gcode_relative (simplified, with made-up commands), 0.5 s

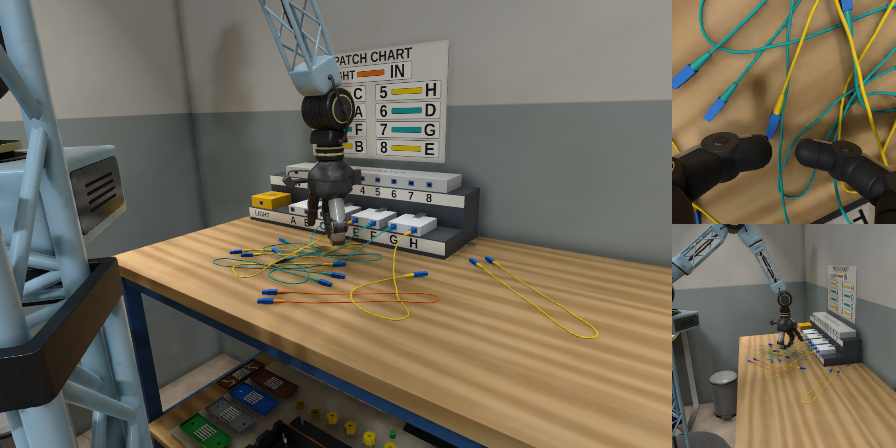R 488 -437 59, 0 0 -100, 100 0 0, 17, tips 0 -21 158, 30 125 157, 0 19 160, -30 125 157. Base. Camera -366 -271 347, 94 -19 -28, -21 -98 -4

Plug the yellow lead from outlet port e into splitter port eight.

G91 G1 X-1.7 Y20.9 Z-34.3 A0.1 B-2.5 C-0.6 S16.4
